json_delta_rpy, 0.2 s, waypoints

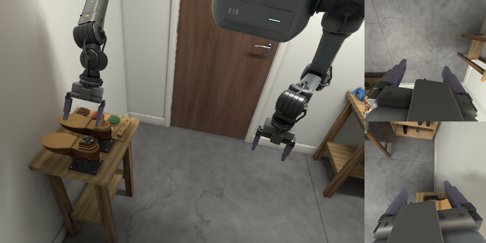R 465 -438 422, 52 2 -85, 39 -89 22, 94. L 260 188 387, 0 0 -100, 0 -100 0, 94. Base. Camera 956 88 1014, -72 -24 -65, -39 92 9

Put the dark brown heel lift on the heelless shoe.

{"right": {"position": {"x": -39.5, "y": -31.9, "z": 15.3}, "rotation": {"roll": 0.6, "pitch": 5.8, "yaw": 0.2}}, "left": {"position": {"x": 0.1, "y": 0.0, "z": 0.4}, "rotation": {"roll": 0.1, "pitch": 0.0, "yaw": 0.0}}, "base": {"forward": -0.1, "left": 0.0, "turn_left": 0.0}}
